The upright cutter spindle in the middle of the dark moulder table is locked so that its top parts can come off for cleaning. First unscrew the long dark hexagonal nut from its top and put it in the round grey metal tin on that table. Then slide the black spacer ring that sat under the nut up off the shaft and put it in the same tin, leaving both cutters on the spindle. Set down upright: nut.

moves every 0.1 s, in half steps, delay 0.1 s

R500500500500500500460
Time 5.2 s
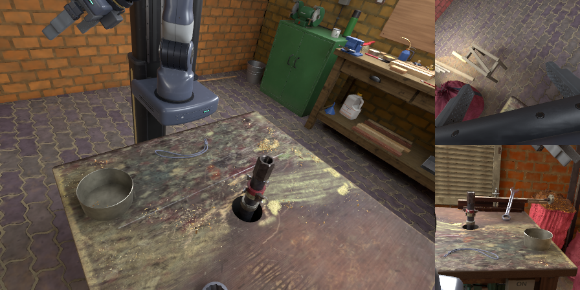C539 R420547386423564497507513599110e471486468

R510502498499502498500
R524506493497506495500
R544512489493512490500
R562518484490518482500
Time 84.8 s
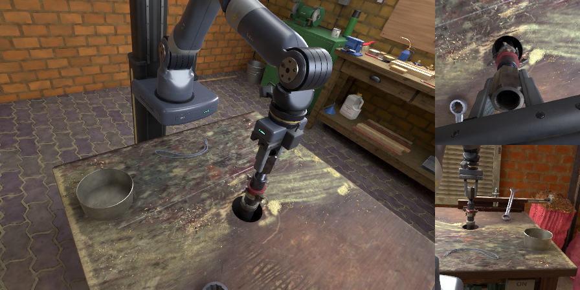C539 R539590346500600500565500576035e500510417

R498492501501392497500
R498492501501390497500
R498492501502388499500
R498492501502388499500
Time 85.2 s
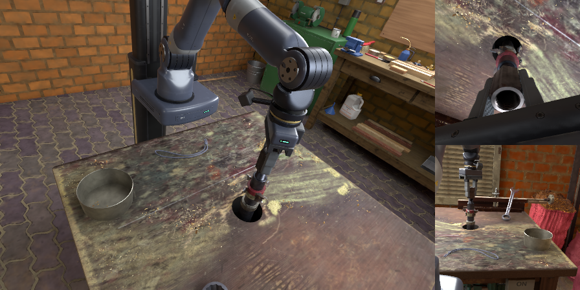C539 R539590346499600500489500599035e500510417

R498490501502388499500
R498490501502390499500
R497490499502392499500
R497490499500388500500
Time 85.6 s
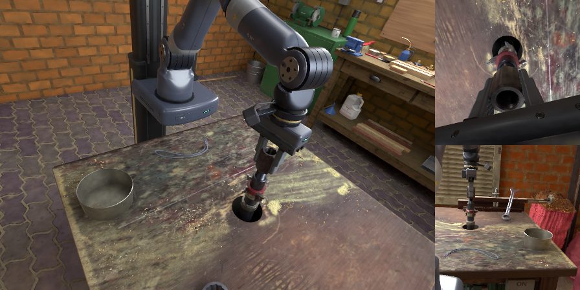C539 R539590346499600500425499567035e500510418

R497490499500390500500
R497490499500400500500
R497490499500414500500
R497490499500448500500
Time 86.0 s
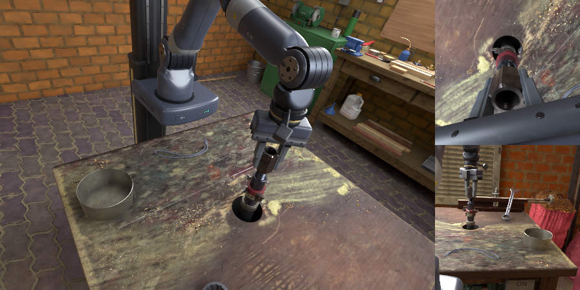C539 R539590346499600500400499492035e500510418

hold
hold
hold
R497490499500500500515
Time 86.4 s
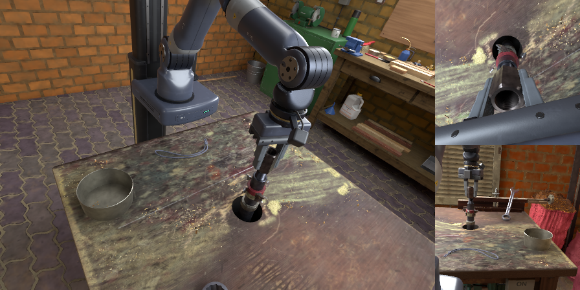C539 R539590346499600500405499470035e500510418

hold
hold
hold
R498500504501520502500
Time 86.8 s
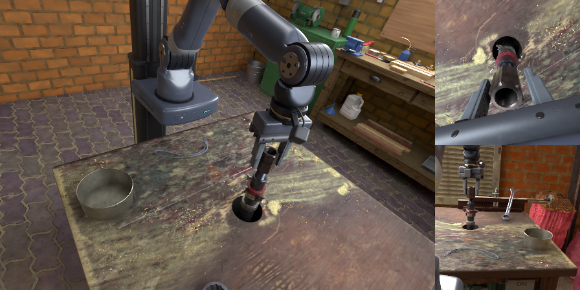C539 R539588346500600499405499470050e500510418

R498500504500556500500
R499500503500586500500
R498500501502600499500
R498500501502608499500
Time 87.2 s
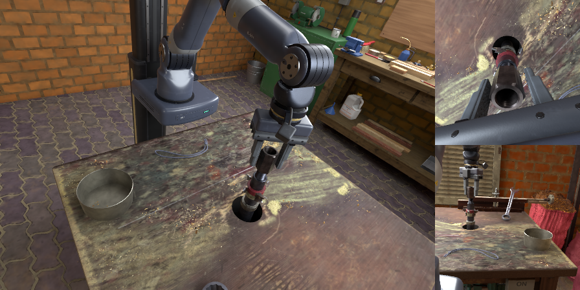C539 R539589346499600500400499506050e500510418

R498498501500612500500
R499498503500610500500
R499498503500612500500
R498500501500612500500
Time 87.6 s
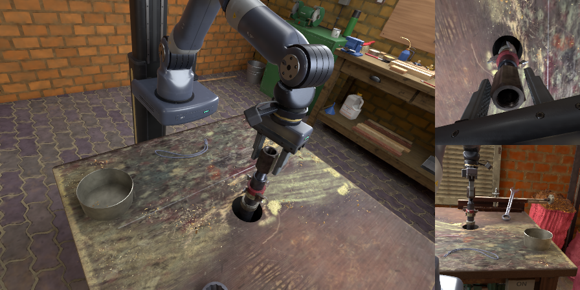C539 R539589346500600500436500577050e500510417

R498500501500612500500
R497498502502610499500
R498498501502610499500
R498498501500610500500
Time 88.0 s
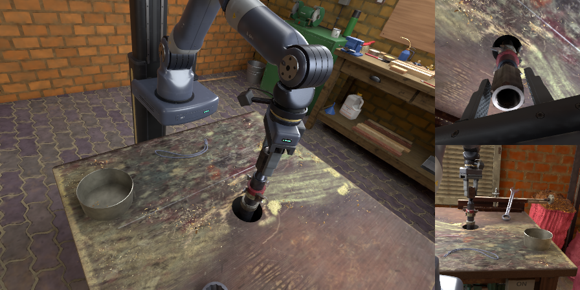C539 R539589346500600501514499599050e500510417

R498500501501612502500
R498498501500610500500
R498500501500612500500
R499498503500610500500
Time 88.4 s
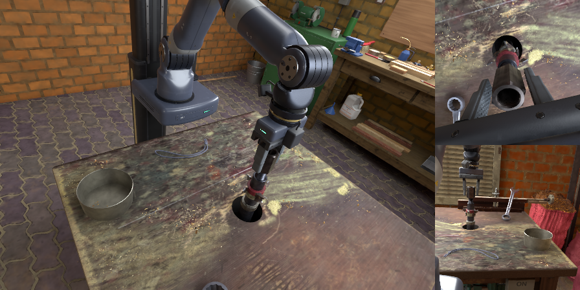C539 R539589346500600500588500547050e500510418

R498500501500610500500
R498498501500610500500
R498498501500612500500
R498498501499612498500
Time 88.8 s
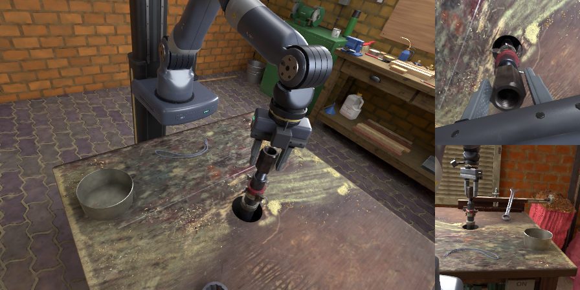C539 R539589346500600500597500477050e500510418

R498500501499610498500
R498500501502610499500
R498500501502612499500
R498498501500606500500
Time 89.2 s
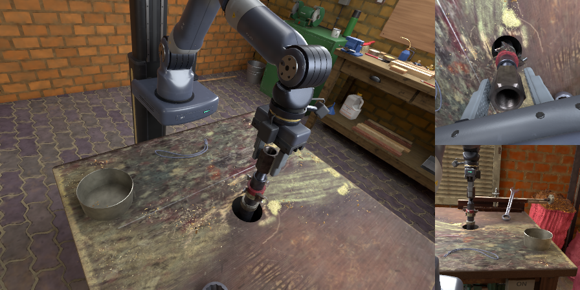C539 R539589346500600500549500413050e500510418

R498498501500594500500
R498498501500570500500
R498498501500532500500
R498498501500508500500
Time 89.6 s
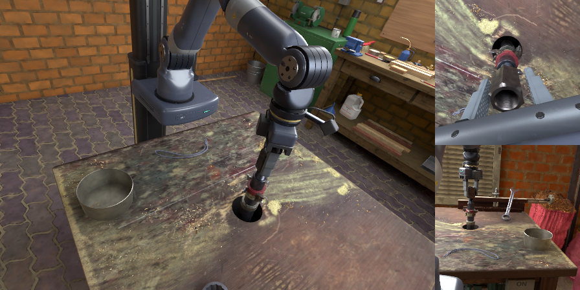C539 R539589346500600500479500402050e500510418

hold
R498500501500500500460
R498498501500500500460
R498498501500500500460
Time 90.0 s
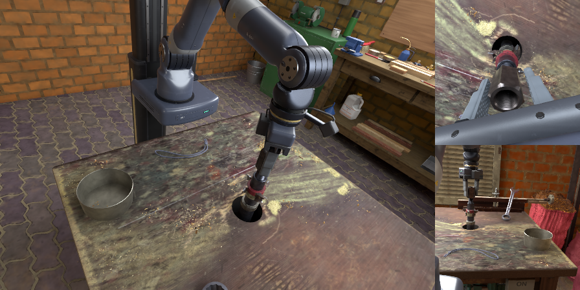C539 R539589346500600500478500402046e500510417

R498498501498500501462
hold
hold
R497498499
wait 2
R497498499497462499500
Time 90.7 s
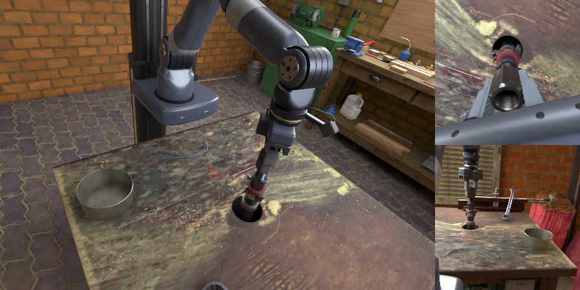C539 R539589346500600500478500402035e500510417

R497498499497424499500
R497496499497404499500
R497496499499392498500
R497496499499388498500
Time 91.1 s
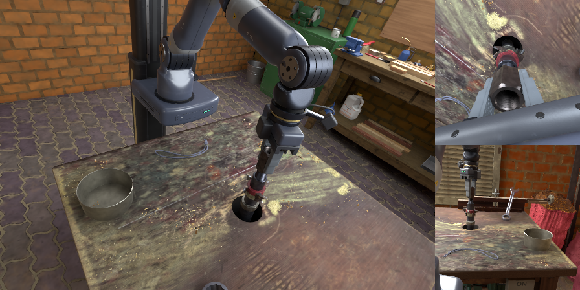C539 R539589346500600500523500403035e500510418

R497496499499390498500
R497496499499388498500
R497496499499388498500
R497494499499390498500
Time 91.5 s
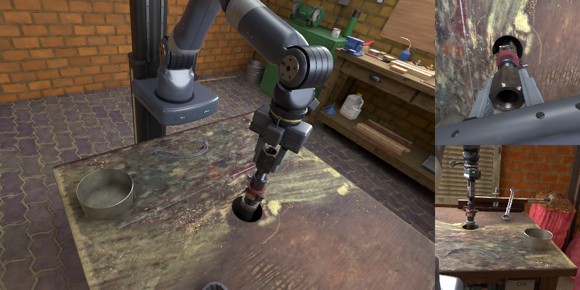C539 R539589346500600500592500462035e500510418

R497494499499388498500
R497494499501388497500
R497494499501388497500
R498494501501388497500
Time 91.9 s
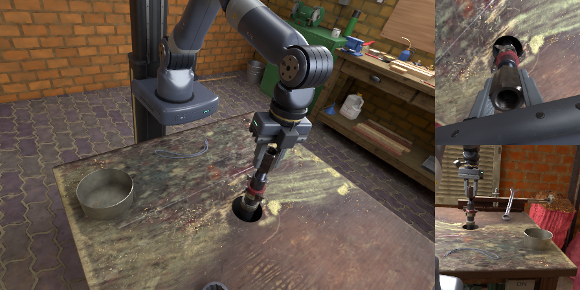C539 R539589346500600500595500533035e500510418

R498494501501390497500
R498494501501388497500
R498492501502390499500
R498492501502390499500
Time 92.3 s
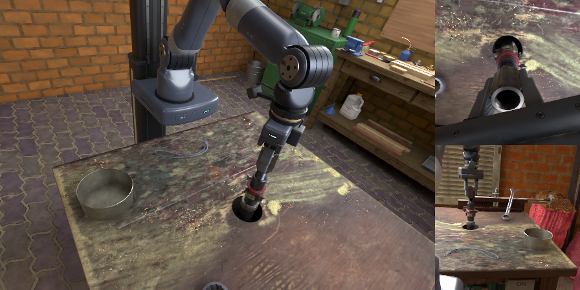C539 R539589346500600500539500592035e500510418

R498492501502388499500
R498492501502386499500
R498492501502388499500
R498492501500388500500
